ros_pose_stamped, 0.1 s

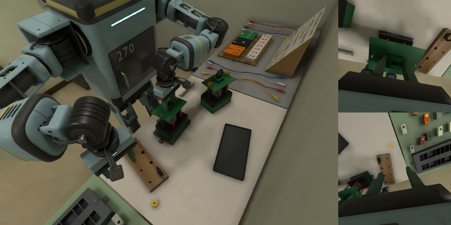R 387 -389 278, 0 0 -100, -16 -99 0, 61. L 291 -58 176, 1 -1 -100, 1 -100 1, 41. Base. Camera 652 -450 731, -45 48 -75, 80 60 -10
right_pose: {position: {x: 0.3871, y: -0.3893, z: 0.2778}, orientation: {x: -0.997, y: 0.079, z: 0.000, w: 0.001}}
right_gripper: {position: 0.0614}
left_pose: {position: {x: 0.2907, y: -0.0584, z: 0.1763}, orientation: {x: 1.000, y: 0.004, z: 0.004, w: 0.007}}
left_gripper: {position: 0.0407}
base: {forward: 0.0000, left: 0.0000, turn_left: 0.000}

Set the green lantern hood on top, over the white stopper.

right_pose: {position: {x: 0.3872, y: -0.3895, z: 0.2773}, orientation: {x: -0.997, y: 0.079, z: 0.001, w: 0.002}}
left_pose: {position: {x: 0.2907, y: -0.0585, z: 0.1705}, orientation: {x: 1.000, y: 0.004, z: 0.004, w: 0.003}}
left_gripper: {position: 0.0339}
